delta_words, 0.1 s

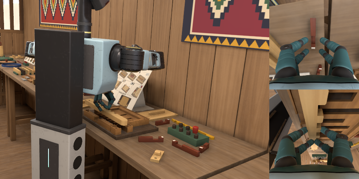R -123 415 1388, 25 91 -34, 80 0 60, 30, tips 19 -23 131, 19 23 131, -19 8 127, -19 -7 126. L -471 448 1882, 0 100 0, -48 0 88, 29, tips 19 22 131, 19 -23 131, -19 -23 131, -19 22 131. Base. Camera 1313, 1 22 98, 100 -6 0

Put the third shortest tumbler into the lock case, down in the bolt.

R left 3 down 8 near 1 tipaway 4 tipright 6 close 15t500511497i500482494m500499500r500500500 L right 0 open 1t500500500i500500500m500500500r500500500 B500500500
